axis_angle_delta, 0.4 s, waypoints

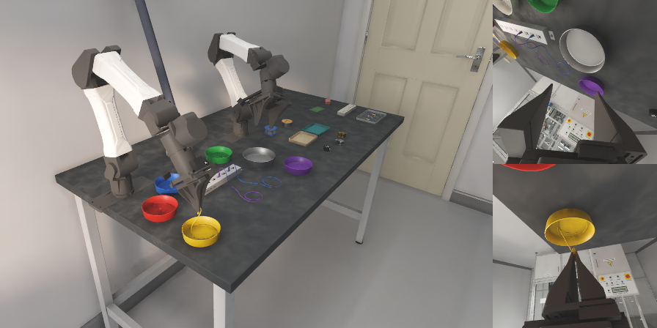R 373 -293 81, 61 -1 -80, 0 100 0, 4. L 250 186 129, 49 -45 -75, 24 89 -38, 75. Camera 901 -824 614, -51 71 -48, 80 60 4

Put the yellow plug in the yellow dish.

right position: 1.1 0.0 -4.1; rotation: -0.03 1.00 0.03 0.1; gripper: 0.0
left position: 0.0 0.0 0.0
